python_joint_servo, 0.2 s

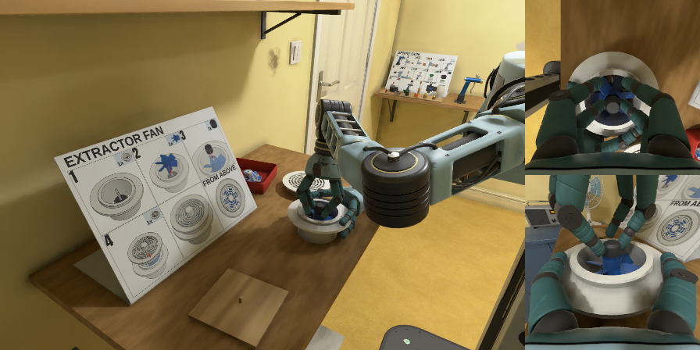R joints 9 1 -52 87 -111 17 -153, 404 224 43, 39 92 -11, 92 -39 1, 112, tips 20 -68 130, 19 71 128, -19 70 130, -19 -70 129. L joints 62 58 -69 118 -109 104 64, 406 257 81, -3 19 -98, 99 14 0, 23, tips 19 20 131, 19 -20 131, -19 -16 131, -19 18 131. Torso joints 725. Base. Camera 163 936 520, 45 -77 -45, -85 -52 2
right.servo_j([0.149, 0.011, -0.907, 1.520, -1.937, 0.301, -2.670])
right.gripper.move(0.112)
right.move_thumb(0.020, -0.068, 0.130)
right.move_index(0.019, 0.071, 0.128)
right.move_middle(-0.019, 0.070, 0.130)
right.move_ring(-0.019, -0.070, 0.129)
left.servo_j([1.083, 1.008, -1.205, 2.058, -1.902, 1.816, 1.123])
left.gripper.move(0.023)
left.move_thumb(0.019, 0.020, 0.131)
left.move_index(0.019, -0.020, 0.131)
left.move_middle(-0.019, -0.016, 0.131)
left.move_ring(-0.019, 0.018, 0.131)
torso.move(0.725)
base.move(0.000, 0.000, 0.000)

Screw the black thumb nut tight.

right.servo_j([0.152, 0.012, -0.910, 1.511, -1.926, 0.299, -2.677])
right.move_thumb(0.018, -0.068, 0.130)
right.move_index(0.019, 0.071, 0.129)
left.servo_j([1.113, 1.056, -1.251, 2.123, -1.969, 1.710, 0.497])
left.move_middle(-0.019, 0.002, 0.123)
left.move_ring(-0.019, -0.001, 0.122)
